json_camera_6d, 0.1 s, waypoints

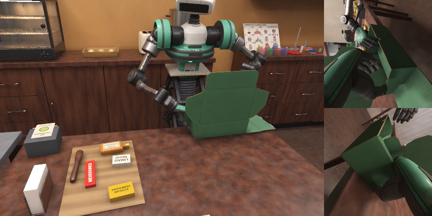R 145 99 1068, 28 96 8, 94 -29 16, 4, tips 17 40 123, 21 58 124, 5 59 125, -12 60 122, -28 63 109. L 388 -31 1149, 5 97 -23, 99 -1 15, 40, tips 15 -19 124, 21 -74 125, 4 -75 125, -12 -75 122, -28 -77 109. Base. Camera 1331, 2 -90 -44
{"right": {"position": [0.145, 0.099, 1.068], "rotation": [-0.175, -0.033, 0.984, 0.944, -0.288, 0.158], "gripper": 0.004, "thumb": [0.017, 0.040, 0.123], "index": [0.021, 0.058, 0.124], "middle": [0.005, 0.059, 0.125], "ring": [-0.012, 0.060, 0.122], "little": [-0.028, 0.063, 0.109]}, "left": {"position": [0.388, -0.031, 1.149], "rotation": [-0.148, 0.237, 0.960, 0.988, -0.012, 0.155], "gripper": 0.040, "thumb": [0.015, -0.019, 0.124], "index": [0.021, -0.074, 0.125], "middle": [0.004, -0.075, 0.125], "ring": [-0.012, -0.075, 0.122], "little": [-0.028, -0.077, 0.109]}, "base": [0.000, 0.000, 0.000]}

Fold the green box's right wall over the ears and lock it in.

{"right": {"position": [0.145, 0.100, 1.069], "rotation": [-0.170, -0.039, 0.985, 0.946, -0.288, 0.152], "gripper": 0.000, "thumb": [0.019, 0.067, 0.109], "index": [0.020, 0.044, 0.118], "middle": [0.004, 0.050, 0.121], "ring": [-0.012, 0.055, 0.120], "little": [-0.027, 0.063, 0.109]}, "left": {"position": [0.404, -0.043, 1.154], "rotation": [-0.209, 0.145, 0.967, 0.978, 0.031, 0.206], "gripper": 0.045, "thumb": [0.015, -0.017, 0.124], "index": [0.021, -0.077, 0.125], "middle": [0.004, -0.077, 0.125], "ring": [-0.012, -0.078, 0.122], "little": [-0.028, -0.080, 0.109]}, "base": [-0.001, 0.000, 0.000]}
